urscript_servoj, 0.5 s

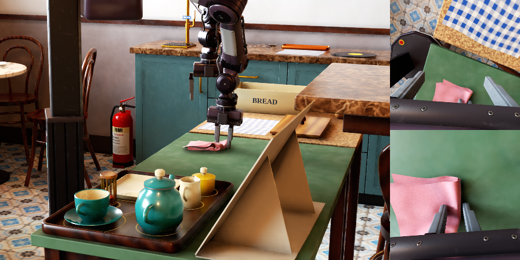R joints 67 21 -119 79 -50 -12 87, 397 -100 13, -5 2 -100, 88 -47 -5, 29. L joints 80 24 -111 100 -66 -14 57, 395 73 141, 0 0 -100, 96 -29 0, 110. Torso joints 899. Base. Camera -216 -2091 557, 24 94 -23, 97 -25 1
servoj([1.1728, 0.3607, -2.0819, 1.3843, -0.8663, -0.2043, 1.5232]) # right
rq_move(188) # right
servoj([1.3876, 0.4186, -1.9456, 1.7380, -1.1528, -0.2431, 1.0032]) # left
rq_move(0) # left
set_torso([0.899])
set_base([0.000, 0.000, 0.0000])

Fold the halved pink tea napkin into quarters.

servoj([1.1631, 0.3616, -2.0820, 1.4037, -0.8629, -0.2276, 1.5354]) # right
rq_move(235) # right
servoj([1.3882, 0.4190, -1.9452, 1.7386, -1.1534, -0.2422, 1.0032]) # left
